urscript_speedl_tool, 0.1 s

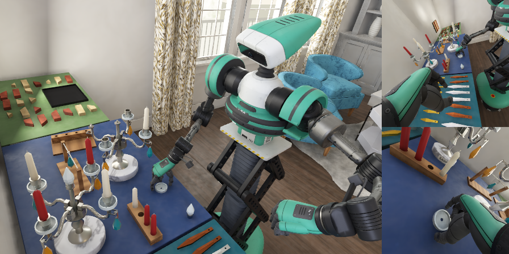R -55 874 886, 0 100 0, -90 0 -44, 47, tips 15 4 124, 16 89 125, 6 44 74, -10 40 66, -21 39 59. L 287 543 441, 8 96 27, 88 6 -47, 14, tips 16 -26 124, 15 -67 125, 6 -43 74, -10 -40 66, -21 -39 59. Base. Camera 891, 5 52 85, 100 -9 0

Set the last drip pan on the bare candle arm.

speedl(in_tool([-0.008, -0.003, 0.006, 0.00, 0.00, 0.00]), a=5) # right
rq_move(129) # right
set_thumb([0.000, 0.000, 0.000]) # right
set_index([0.000, 0.000, 0.000]) # right
set_middle([0.000, 0.000, 0.000]) # right
set_ring([0.000, 0.000, 0.000]) # right
set_little([0.000, 0.000, 0.000]) # right
speedl(in_tool([0.000, 0.000, 0.000, 0.00, 0.00, 0.00]), a=5) # left
rq_move(220) # left
set_thumb([0.000, 0.000, 0.000]) # left
set_index([0.000, 0.000, 0.000]) # left
set_middle([0.000, 0.000, 0.000]) # left
set_ring([0.000, 0.000, 0.000]) # left
set_little([0.000, 0.000, 0.000]) # left
set_base([0.000, 0.000, 0.00])
